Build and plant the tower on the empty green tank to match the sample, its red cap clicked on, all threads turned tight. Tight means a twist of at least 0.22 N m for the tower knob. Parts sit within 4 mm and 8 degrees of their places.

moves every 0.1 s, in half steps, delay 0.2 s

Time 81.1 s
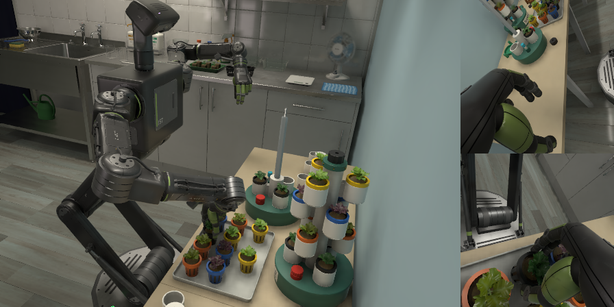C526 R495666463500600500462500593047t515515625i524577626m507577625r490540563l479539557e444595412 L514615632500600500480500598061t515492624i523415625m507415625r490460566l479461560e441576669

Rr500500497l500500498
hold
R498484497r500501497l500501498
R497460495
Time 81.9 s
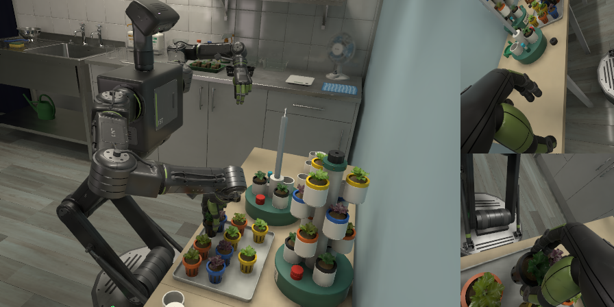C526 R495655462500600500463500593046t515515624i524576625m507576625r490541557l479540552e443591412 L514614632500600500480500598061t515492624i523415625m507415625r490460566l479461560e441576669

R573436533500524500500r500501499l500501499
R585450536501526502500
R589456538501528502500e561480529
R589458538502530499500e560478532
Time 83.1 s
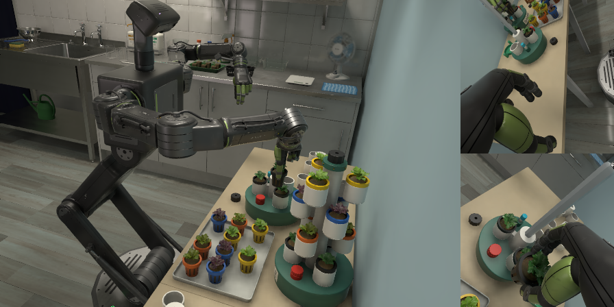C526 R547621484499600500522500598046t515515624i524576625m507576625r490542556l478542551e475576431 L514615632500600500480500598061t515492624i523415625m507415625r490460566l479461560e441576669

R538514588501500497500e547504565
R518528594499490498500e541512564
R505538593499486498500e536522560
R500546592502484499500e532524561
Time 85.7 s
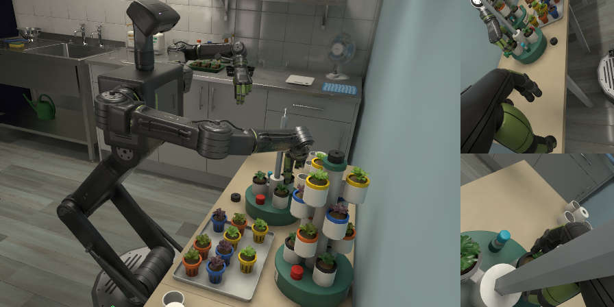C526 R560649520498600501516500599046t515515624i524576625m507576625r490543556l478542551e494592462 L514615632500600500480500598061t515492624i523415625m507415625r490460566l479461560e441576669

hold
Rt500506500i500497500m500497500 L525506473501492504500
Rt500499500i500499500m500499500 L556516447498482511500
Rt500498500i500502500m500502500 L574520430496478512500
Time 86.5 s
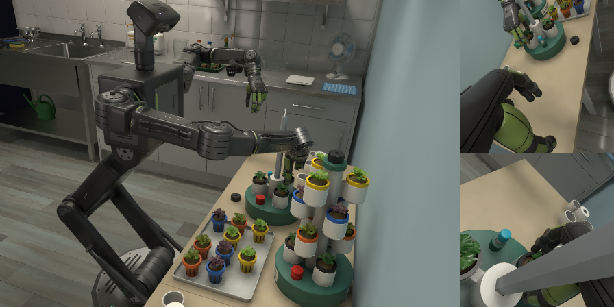C526 R560649521498600501516500599053t515512625i524580626m507579625r490543556l478542551e494592462 L531620617489599496463500593061t515492624i523415625m507415625r490460566l479461560e459577670

R495410467504506499500r500497504l501498504e490454471 L577522425493476512500
R492428438504510499500r500499505l501499504e477466448 L579522424492476510500
R488456411505516497500t500501500l501499504e465480427 L579522427492476510500
R476474400504518495500r500501503e450486413 L579520427491476511500
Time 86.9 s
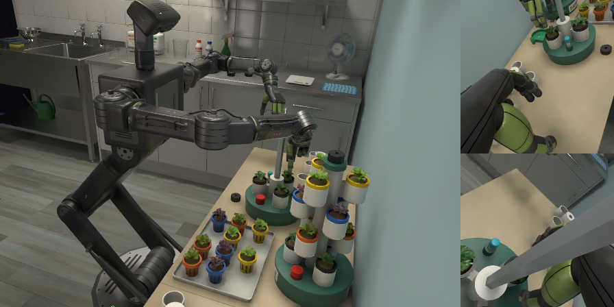C526 R560632516499600502519498598063t515508624i524585626m507586625r490540561l478539556e493583457 L548625601480597488448500585061t515492624i523415625m507415625r490460566l479461560e480583666

R460484402504516495500r500500502e438488409 L579522427491476511500
R444486410501514494500r500500501 L580522429490474510500
R432486418500512493500 L578522430491474508500
R422488425498512494500 L578522430491476508500
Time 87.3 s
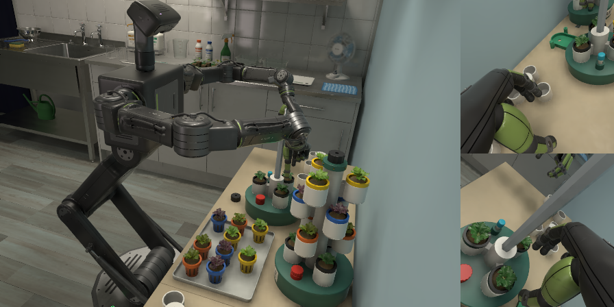C526 R554627495504600505531494595062t515508624i524585626m507586625r490540566l479539559e482579439 L566631585474594478433500575061t515492624i523415625m507415625r490460566l479461560e498591657

R418488430498510494500e409490431 L578522430488476508500
R416488434495510493500e406488441 L580524429488474508500
R414488435495508493500e402492448 L578526430488476508500
R411488437497508495500e397496456 L571538434489478505500
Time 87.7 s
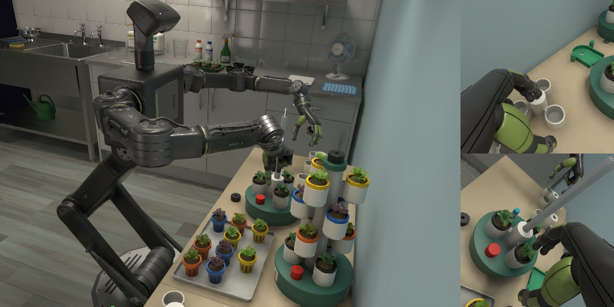C526 R538625479509600503539493592062t515508624i524585626m507586625r490540566l479539559e462577421 L583636569472590465421500561061t515492624i523415625m507415625r490460566l479461560e512597643

R411486440497508495500 L563552443491480504500
R409488441495508496500 L540566466494486502500
R412488442495508496500 L515566487
R412488442495510496500 L503542501499496498500
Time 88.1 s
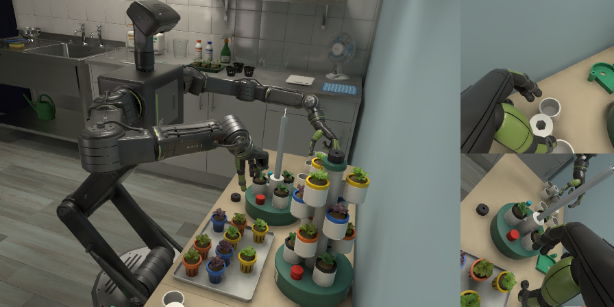C526 R519623465514599499545494589062t515508624i524585626m507586625r490540566l479539559e439576411 L598646555474585454413499549061t515492624i523415625m507415625r490460566l479461560e522603626

R412486442496510498500 L499512503
R410488443496510501500
R412490442496510501500
R412488442497510502500
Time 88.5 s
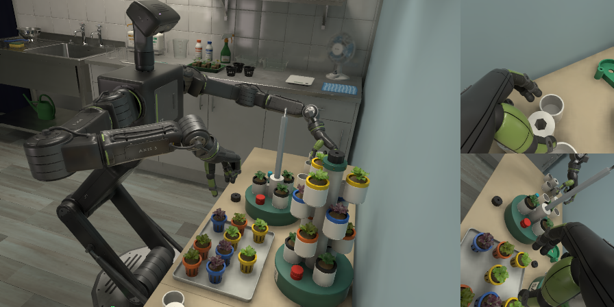C526 R499621452517598496551495586062t515508624i524585626m507586625r490540566l479539559e414581408 L599653555475585453412500547061t515492624i523415625m507415625r490460566l479461560e523608623

R412486442499512506500
R411486444500514507500
R411486444503514508500e425534536
R411486444504514509500 Le502496499
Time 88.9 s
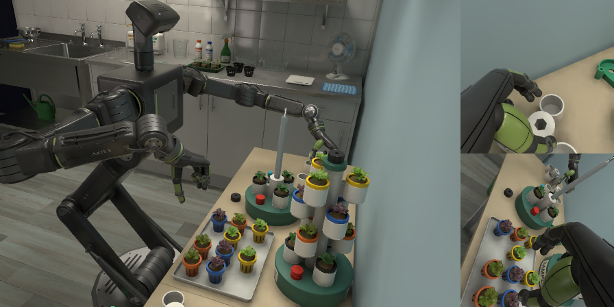C526 R480619440515599493558497581062t515508624i524585626m507586625r490540566l479539559e391586413 L599653555475585453412500547061t515492624i523415625m507415625r490460566l479461560e523608623

R410486443505516511500
R410486443506516513500
R412486446507516514500e463520530
R424488453507514514500
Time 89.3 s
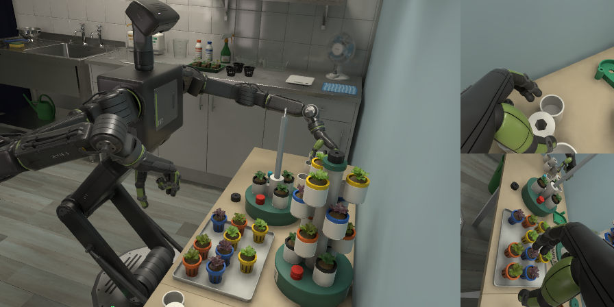C526 R460616428509599495567498574062t515508624i524585626m507586625r490540566l479539559e375593422 L599653555475585453412500547061t515492624i523415625m507415625r490460566l479461560e523607623

R438490462505512511500
R464492479
R488494493501502502500
R501496502501500502500
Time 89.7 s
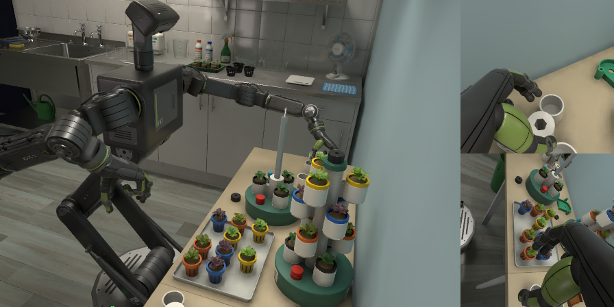C526 R445615419501600500574499567062t515508624i524585626m507586625r490540566l479539559e368596428 L599653555475585453412500547061t515492624i523415625m507415625r490460566l479461560e523607623

R501498502
hold
hold
R499498503
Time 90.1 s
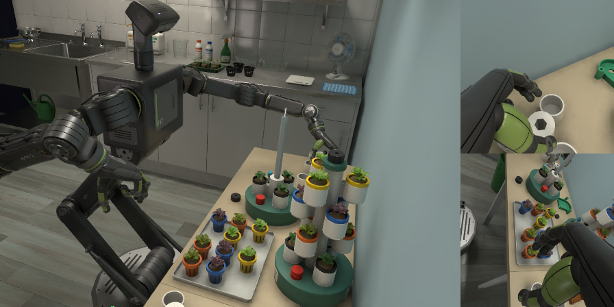C526 R444614419500600500574500567062t515508624i524585626m507586625r490540566l479539559e367596428 L599653555475585453412500547061t515492624i523415625m507415625r490460566l479461560e523607623

hold
hold
R499498503
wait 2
L497514502
L498530504
L498534504500502500500
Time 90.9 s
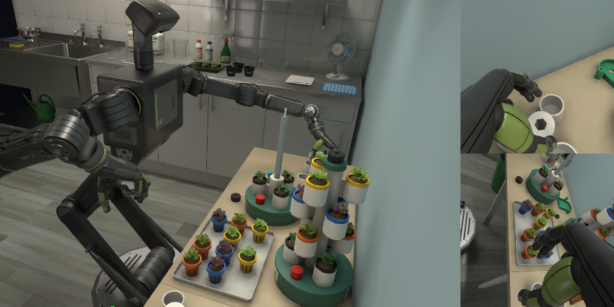C526 R444614419500600500574500567062t515508624i524585626m507586625r490540566l479539559e367596428 L599654555475585453412500547061t515492624i523415625m507415625r490460566l479461560e523607623

L498530501
L498526501
L498522501
L499514503
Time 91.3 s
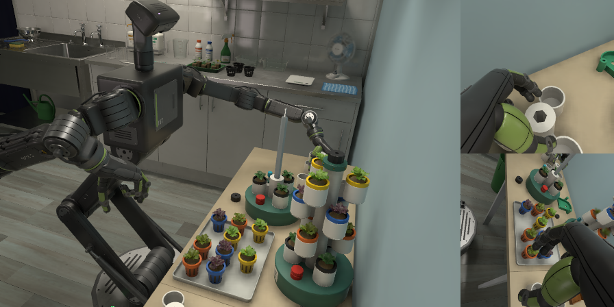C526 R444614419500600500574500567062t515508624i524585626m507586625r490540566l479539559e367596428 L598661555475585454412500548061t515492624i523415625m507415625r490460566l479461560e522611621

hold
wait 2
Lt500495500i500505500m500505500
hold
Lt500495500i500505500
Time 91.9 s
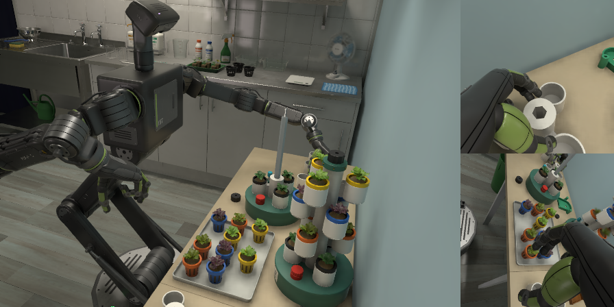C526 R444614419500600500574500567062t515508624i524585626m507586625r490540566l479539559e367596428 L598664555475585454412500548061t515492624i523415625m507415625r490460566l479461560e522612620

L498498501t500496500i500505500m500504500
Lt500496500i500505500m500504500
Lt499496500i500505500m500504500
Lt499496500i500505500m500504500
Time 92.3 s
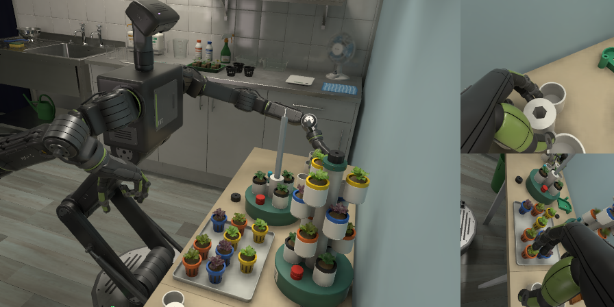C526 R444614419500600500574500567062t515508624i524585626m507586625r490540566l479539559e367596428 L598664555475585454412500548050t516486624i523421625m507421625r490460566l479461560e522612620

Lt500496500i500505500m500504500
Lt500501500i500505500m500499500
Lt500495499i500502499m500501499
Lt501487498i500504499m499505499r500500497l500499498
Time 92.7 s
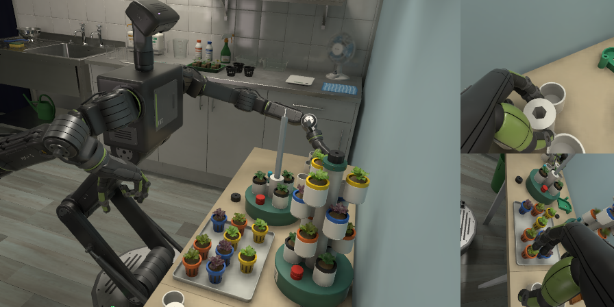C526 R444614419500600500574500567062t515508624i524585626m507586625r490540566l479539559e367596428 L598664555475585454412500548042t515483625i523427626m507425625r490460566l479461560e522612620

Lt501479496i499508498m499509498l501500497
Lt501479496i499509498r500500497l501499497
Li499511498m500510498r500500497l501499497
Lr500500497
Lr500500497l500500498
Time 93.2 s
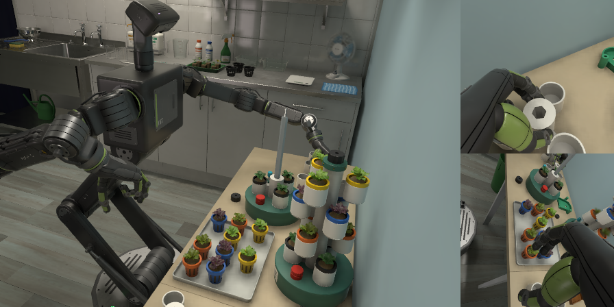C526 R444614419500600500574500567062t515508624i524585626m507586625r490540566l479539559e367596428 L598664555475585454412500548040t515481624i523428625m506425625r490460563l479461557e522612620

Lr500500497l500500498
hold
L500484500r500499497l500499498
L500460500
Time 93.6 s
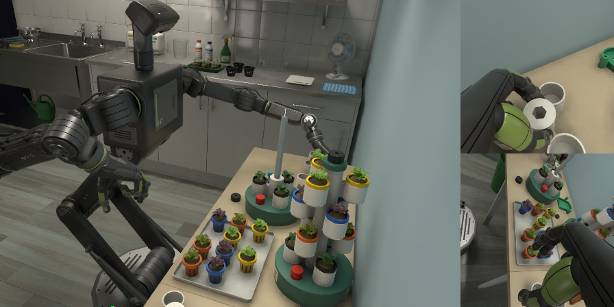C526 R444614419500600500574500567062t515508624i524585626m507586625r490540566l479539559e367596428 L598664555475585454412500548039t515481624i524428625m506425625r490460560l479460554e522612620

L502428499e505462518
L500406500t502479495r499499499l500499498
L497394495500496500500
L492394481500490500500
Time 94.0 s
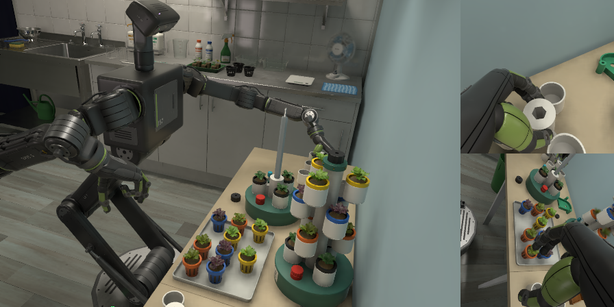C526 R445614419500600500574500567062t515508624i524585626m507586625r490540566l479539559e367596428 L599656555475585454412500548039t515481624i524428625m506425625r490459557l478459552e523608622

L487400467500486500500r500498499
L483406454500480500500
L482410445500476500500e506448501
L479412441498476501500
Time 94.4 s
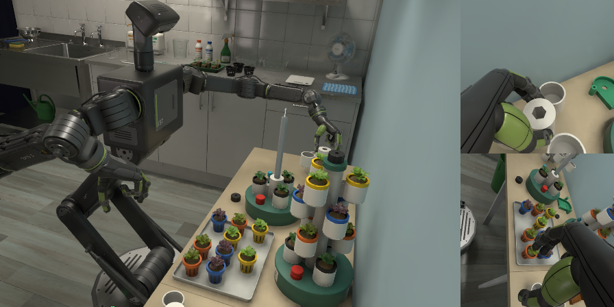C526 R444614419500600500574500567062t515508624i524585626m507586625r490540566l479539559e367596428 L597634550478585452409500542039t515481624i524428625m506425625r490458556l478458551e524598626

L477412441498474501500
L473414443498474501500
L471412447500474500500
L466410450500474500500
